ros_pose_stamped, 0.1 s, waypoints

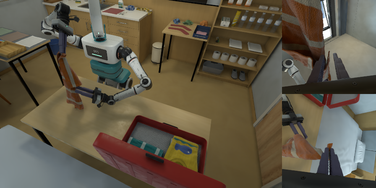R 485 34 510, 64 30 -71, 73 5 69, 4. L 507 78 244, 44 -73 52, 86 52 0, 28. Base. Camera 1075 787 968, -68 -27 -69, -40 92 3
right_pose: {position: {x: 0.4855, y: 0.0344, z: 0.5104}, orientation: {x: 0.595, y: 0.706, z: 0.347, w: 0.164}}
right_gripper: {position: 0.0045}
left_pose: {position: {x: 0.5070, y: 0.0779, z: 0.2437}, orientation: {x: 0.239, y: 0.426, z: -0.429, w: 0.760}}
left_gripper: {position: 0.0280}
base: {forward: 0.0000, left: 0.0000, turn_left: 0.000}

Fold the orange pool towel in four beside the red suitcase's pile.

right_pose: {position: {x: 0.4855, y: 0.0347, z: 0.5111}, orientation: {x: 0.594, y: 0.706, z: 0.350, w: 0.162}}
right_gripper: {position: 0.0025}
left_pose: {position: {x: 0.5125, y: 0.0735, z: 0.2468}, orientation: {x: 0.234, y: 0.417, z: -0.431, w: 0.765}}
base: {forward: -0.0002, left: 0.0000, turn_left: 0.000}
